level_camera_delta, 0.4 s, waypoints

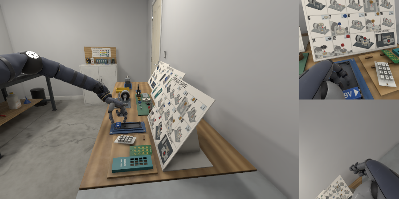R -200 62 -63, 13 -6 99, 99 -4 -13, 96, tips 15 -12 123, 21 106 124, 4 106 125, -13 107 122, -28 104 102. L -156 362 677, 11 81 -57, -99 1 -17, 27, tips 15 -18 124, 14 -78 125, 6 -44 74, -10 -41 65, -21 -39 59. Camera 409, 1 34 94, 100 -2 0

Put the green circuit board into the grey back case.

R499500499 L526482458505464494499t500500500i501503500m500500500r500501500l500500500
